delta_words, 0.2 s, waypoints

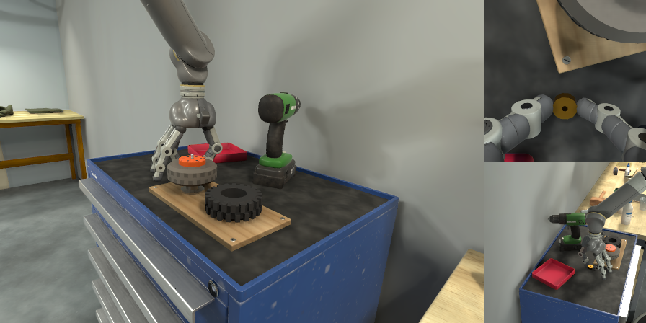R -118 216 698, 0 100 0, -92 0 -39, 23, tips 0 -25 176, 30 95 177, 0 22 178, -30 95 176. Base. Camera 240, 1 27 96, 100 -4 0

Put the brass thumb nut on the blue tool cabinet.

R up 8 open 6t500497500i500500500m500504500 B500500500
